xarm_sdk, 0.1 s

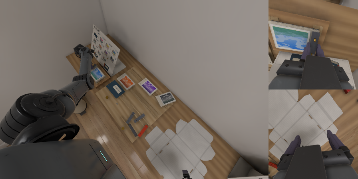R 251 -356 131, 27 -20 -94, -56 -83 2, 94. L 299 759 83, 0 0 -100, 5 100 0, 23. Base. Head 47 66. Camera 201 43 867, 28 30 -91, 73 -68 0
right.set_servo_cartesian([251.3, -356.0, 131.5, 179.0, -19.5, -34.0])
right.set_gripper_position(850)
left.set_servo_cartesian([299.1, 759.0, 82.6, 179.9, 0.3, 177.3])
left.set_gripper_position(208)
base.move(0.0, 0.0, 0.0)
head.move(46.9, 66.0)

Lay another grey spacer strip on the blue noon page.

right.set_servo_cartesian([251.5, -355.9, 131.5, 179.0, -19.5, -34.0])
left.set_servo_cartesian([299.1, 759.0, 67.6, 179.9, 0.4, 177.3])
left.set_gripper_position(127)
